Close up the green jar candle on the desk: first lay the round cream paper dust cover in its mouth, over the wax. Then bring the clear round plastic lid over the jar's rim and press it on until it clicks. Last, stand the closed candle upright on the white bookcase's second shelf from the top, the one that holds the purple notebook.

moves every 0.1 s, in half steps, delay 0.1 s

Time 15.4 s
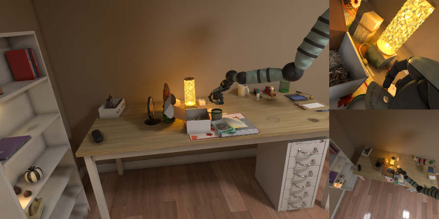C522 R577637589500600500446500584030t516515609i524577610m505543573r489540565l473538559e658573518

R503538499
R503532499
R500524500
R500520500
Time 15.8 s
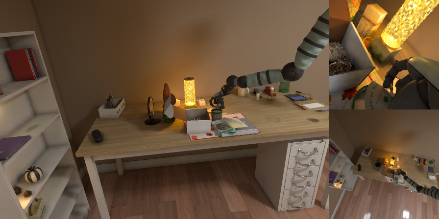C522 R578645588500600500446500584030t516515609i524577610m505543573r489540565l473538559e658573518

R500516500
R500510500
hold
hold
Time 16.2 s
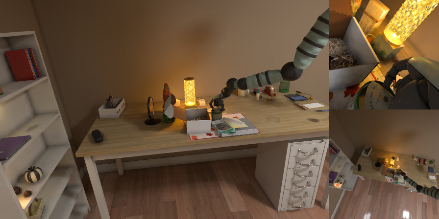C522 R578649588500600500446500584030t516515609i524577610m505543573r489540565l473538559e657572519

hold
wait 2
R503498499t500498502i500502502m500500501
R503496499t500497504i500504505r500500501
R500496500t499494507i500506507m500500501l500500501
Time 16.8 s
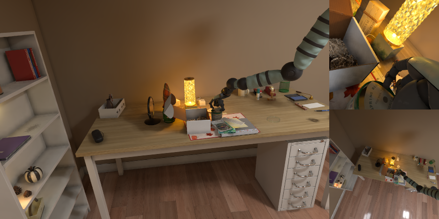C522 R578649588500600500446500584032t516514610i524579611m505543573r489540565l473538559e657573519

R497494501t500496505m500500501
R500492500t500497503
hold
R500494500
